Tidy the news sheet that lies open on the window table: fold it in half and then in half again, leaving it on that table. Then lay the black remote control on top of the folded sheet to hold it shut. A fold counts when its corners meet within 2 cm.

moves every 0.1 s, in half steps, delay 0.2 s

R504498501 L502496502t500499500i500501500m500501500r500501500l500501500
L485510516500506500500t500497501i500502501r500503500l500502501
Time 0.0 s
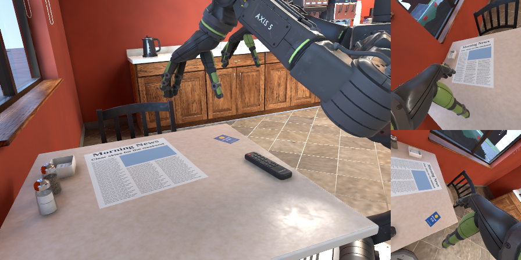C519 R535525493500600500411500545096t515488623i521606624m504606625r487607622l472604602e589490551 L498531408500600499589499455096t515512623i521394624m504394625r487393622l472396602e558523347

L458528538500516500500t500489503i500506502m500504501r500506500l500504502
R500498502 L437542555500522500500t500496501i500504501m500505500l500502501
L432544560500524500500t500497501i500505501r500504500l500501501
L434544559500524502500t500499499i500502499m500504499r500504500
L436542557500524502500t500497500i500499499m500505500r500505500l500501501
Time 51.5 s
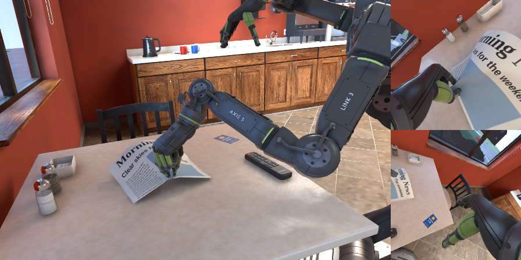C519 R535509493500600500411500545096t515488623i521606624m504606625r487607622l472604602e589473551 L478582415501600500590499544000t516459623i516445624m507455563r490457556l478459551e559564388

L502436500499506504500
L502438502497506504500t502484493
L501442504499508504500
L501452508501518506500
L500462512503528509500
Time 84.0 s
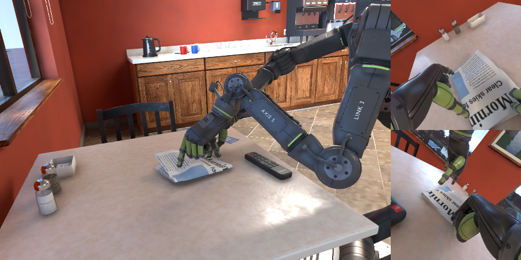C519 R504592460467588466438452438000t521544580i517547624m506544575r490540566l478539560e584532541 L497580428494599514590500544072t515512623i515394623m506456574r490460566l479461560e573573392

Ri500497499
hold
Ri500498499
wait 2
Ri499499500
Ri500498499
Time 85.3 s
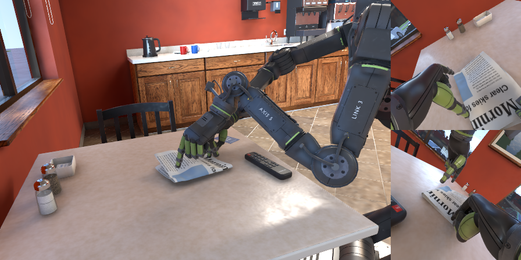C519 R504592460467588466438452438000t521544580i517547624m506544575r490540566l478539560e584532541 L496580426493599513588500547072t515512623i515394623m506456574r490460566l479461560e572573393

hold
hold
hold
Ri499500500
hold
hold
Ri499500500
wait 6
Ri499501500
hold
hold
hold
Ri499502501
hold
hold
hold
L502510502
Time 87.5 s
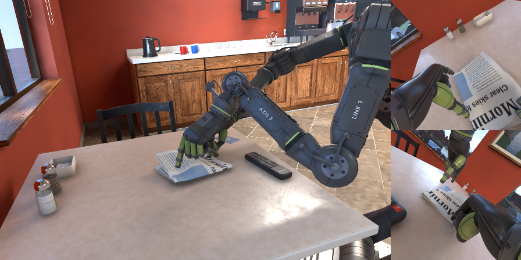C519 R504592460467588466438453438000t521544580i517548624m506544575r490540566l478539560e584532541 L496580426493599512588500547072t515512623i515394623m506456574r490460566l479461560e572573393

Ri499501500 L501520504
L501526504
L502524502498502500500
Ri499499500 L502522502
Ri499500500 L502520500500500500500
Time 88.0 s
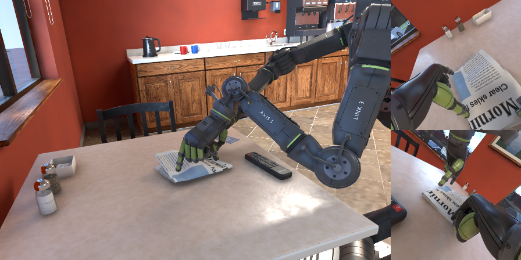C519 R504593460467588466438453438000t521544580i517549625m506544575r490540566l478539560e584532541 L496584427493599512588500547072t515512623i515394623m506456574r490460566l479461560e574574393

Ri498502501 L502520500
Ri499500500 L502518500
L502518500
L502516500e505500493
L502510500
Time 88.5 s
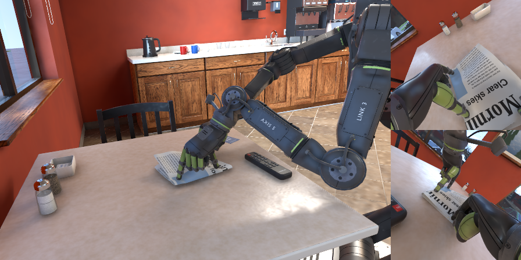C519 R504593460467588466438453438000t521544580i517549625m506544575r490540566l478539560e584532541 L496590427494599512588500547072t515512623i515394623m506456574r490460566l479461560e577575392

Li500501500
Lt501500500
Ri499498499
hold
hold
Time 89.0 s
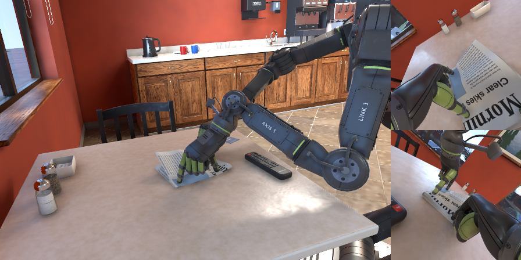C519 R504593460467588466438453438000t521544580i517549625m506544575r490540566l478539560e584532541 L496592427494599512588500547072t515512623i515394623m506456574r490460566l479461560e578575391

Ri500498499
Ri500497499 L502500502
L502502502i500501500
Li500502500
L502502500i500504501
Ri500496499 Li500505502
L502504502t501498500i500507502
Lt500498501i500509503
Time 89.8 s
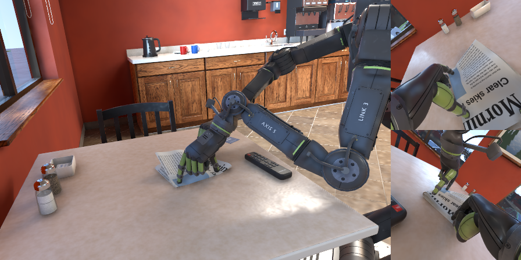C519 R504593460467588466438452438000t521544580i517549625m506544575r490540566l478539560e584532541 L496592427494599512588500547072t515513623i515395623m506456574r490460566l479461560e578575391

Li500510503
Li500510503
R501508504 L504504503t501496501i500511503
hold
R503506505
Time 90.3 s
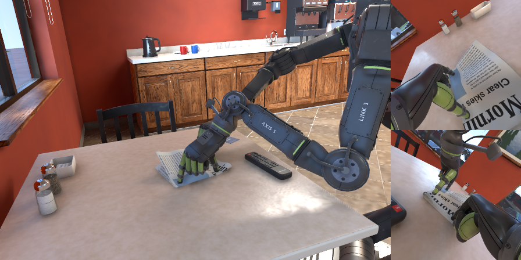C519 R504592460467588466438452438000t521544580i517548625m506544575r490540566l478539560e584532541 L496592427493599512588501547072t515514622i515398625m506456574r490460566l479461560e578575391

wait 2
Lt500498500
Li501507501
Li501506501
Lt500497500
hold
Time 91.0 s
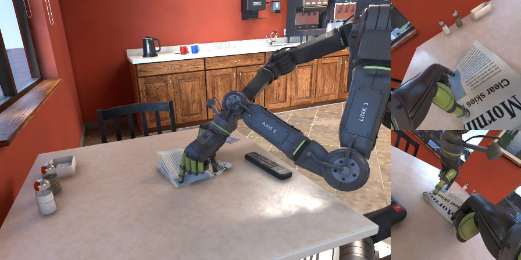C519 R504592460467588466438452438000t521544580i517547624m506544575r490540566l478539560e584532541 L496592427492599512588501547067t516511623i515401625m506456574r490460566l479461560e578575391

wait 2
Li500507501
Ri500498499 Li500507502
hold
Ri500499500 Lt499499501i500508502
Lt499499500
Li500507501
Lt499498500i500506501
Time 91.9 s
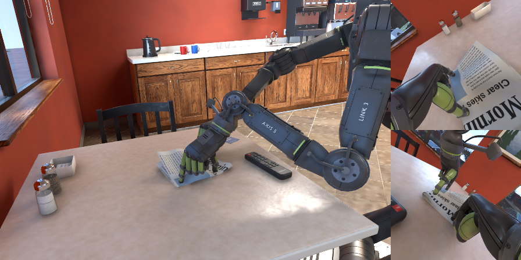C519 R504592460467588466438452438000t521544580i517547624m506544575r490540566l478539560e584532541 L495592427492599512588501547065t516509623i515402626m506456574r490460566l479461560e578575391

hold
Lt499498501
Ri499500500
hold
Lt500499500
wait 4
Li501506501
hold
hold
Li500507501
Ri499500500 Li500507502
hold
hold
hold
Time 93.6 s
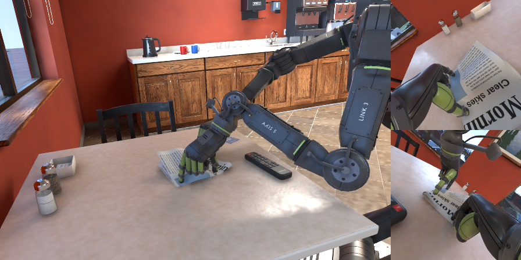C519 R504592460467588466438453438000t521544580i517548624m506544575r490540566l478539560e584532541 L496592427493599512588501547064t516509623i516402625m506456574r490460566l479461560e578575391

Li500506501
Li500505501
hold
Li500504501
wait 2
Lt500499500i500503500
hold
Lt501499500i500502500
hold
Li500504501
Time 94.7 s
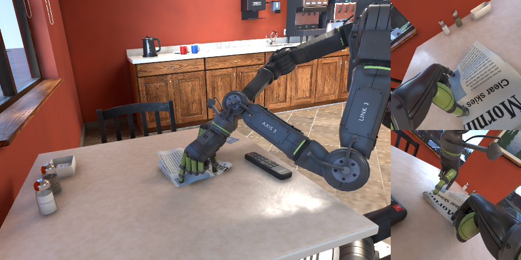C519 R504592460467588466438453438000t521544580i517548625m506544575r490540566l478539560e584532541 L496592427492599512588501547064t516508623i515401625m506456574r490460566l479461560e578575391

hold
Lt501499500i500505501
hold
Lt502499500i500506501
hold
Li500507502
hold
Li500507502
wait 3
Li500505501
hold
L504504503t501500501i500504501
L504496503
L504488503i500503500
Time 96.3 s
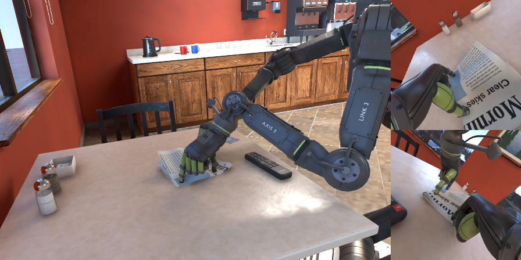C519 R504592460467588466438453438000t521544580i517548625m506544575r490540566l478539560e584532541 L496592427492599512588501547063t517508623i515402626m506456574r490460566l479461560e578575391

L502478502t501500500
R502504502 L502470500t498503500i500499500
R502496502 L502460500t497504499i500492498
R502488502 L500454500t497504500i500491498
R504480503 L502450500i500492498
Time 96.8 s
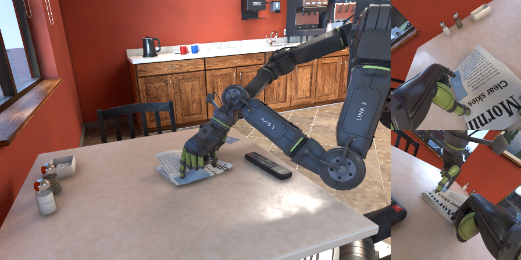C519 R504592460467588466437453438000t521544580i517548625m506544575r490540566l478539560e584532541 L496586427494599512588500547066t517510623i515402626m506456574r490460566l479461560e575574392

R508472503 L504452499500504500500
R514466504i500501500 L505456495496518499500
R517460505i500501500 L504462490494530499500
R519458505i500501500 L504466488494534499500
R519458507 L506468489494534499500
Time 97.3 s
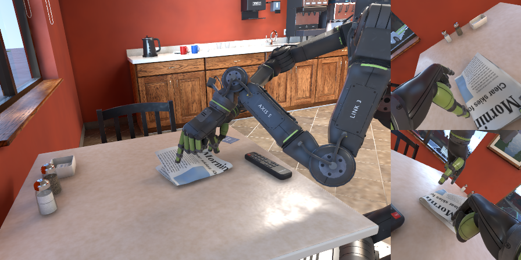C519 R506586461467588467437453438000t521544580i517547624m506544575r490540566l478539560e585530544 L496576426495599511592500539071t515512623i515396624m506456574r490460566l479461560e571572392

R522458514i500502501 L506468489494534499500
R524458526500502500500i500502501 L506468489494534499500e490478462
R528462543500508498500 L506468489496534499500
R529464557503514496500 L508468489496534499500
R534468566503516494500 L506468489494534501500
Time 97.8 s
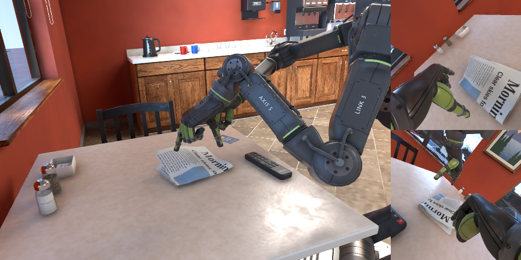C519 R512574467466588468435453440000t521544580i518548625m506544575r490540566l478539560e590527555 L497567422499600506600501505071t515512623i515396624m506456574r490460566l479461560e567566381

R533468572503516496500 L506468489494532501500
R533466574503516496500 L506468489494532499500
R533466574503516494500 L505472491496528499500
R533466574503516494500 L503484494498516500500
R533468574503518496500
